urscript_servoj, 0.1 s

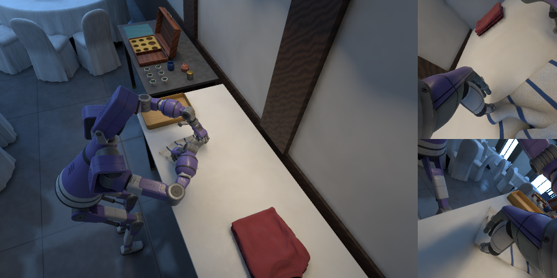R joints 98 33 -75 96 103 -74 -59, 442 -13 42, 0 0 -100, -44 90 0, 25, tips 15 27 125, 21 67 125, 4 67 125, -12 67 122. L joints 106 33 -80 75 88 -52 -28, 637 84 54, 12 6 -99, -45 89 0, 24, tips 15 -28 124, 21 -66 125, 4 -66 125, -13 -66 122. Torso joints 381. Base. Camera 198 -1021 1416, 27 61 -75, 93 -37 4
servoj([1.7078, 0.5715, -1.3123, 1.6780, 1.8007, -1.2837, -1.0328]) # right
rq_move(189) # right
set_thumb([0.015, 0.027, 0.125]) # right
set_index([0.021, 0.067, 0.125]) # right
set_middle([0.004, 0.067, 0.125]) # right
set_ring([-0.012, 0.067, 0.122]) # right
servoj([1.8502, 0.5827, -1.4000, 1.3155, 1.5302, -0.9113, -0.4887]) # left
rq_move(193) # left
set_thumb([0.015, -0.028, 0.124]) # left
set_index([0.021, -0.066, 0.125]) # left
set_middle([0.004, -0.066, 0.125]) # left
set_ring([-0.013, -0.066, 0.122]) # left
set_torso([0.381])
set_base([0.000, 0.000, 0.0000])

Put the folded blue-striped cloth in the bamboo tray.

servoj([1.6991, 0.5699, -1.3163, 1.6682, 1.7954, -1.2879, -1.0561]) # right
rq_move(188) # right
servoj([1.8440, 0.5764, -1.4053, 1.3101, 1.5095, -0.8979, -0.4620]) # left
rq_move(191) # left
set_thumb([0.015, -0.027, 0.124]) # left
set_middle([0.004, -0.067, 0.125]) # left
